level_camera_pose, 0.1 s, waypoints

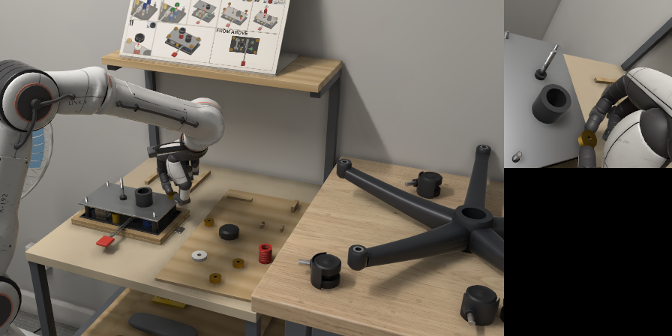R -187 729 1322, -3 100 4, -47 -5 88, 8, tips 21 45 154, 27 86 156, 9 63 99, -14 58 89, -31 58 80. Base. Camera 785, 0 44 90, 100 -1 0
R453682581497600504453495588008t500500500i500500500m500500500r500500500l500500500 B500500500

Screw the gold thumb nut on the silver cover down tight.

R453682581498600503453496588013t503496500i498504500l501500499
